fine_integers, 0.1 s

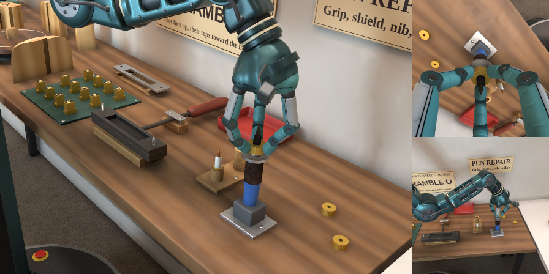R 568 -127 157, 0 0 -100, -92 38 0, 23, tips 0 -19 152, 17 10 152, -17 10 152. Base. Camera 621 -767 507, -18 86 -48, 97 23 5
56795,-12714,15702,-17425,26102,50,2254,0,-1904,15182,1719,993,15201,-1716,991,15187,0,0,0

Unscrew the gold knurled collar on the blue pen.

56800,-12718,15694,-16910,26438,50,888,0,-1757,15132,1521,844,15101,-1518,842,15087,2,0,1
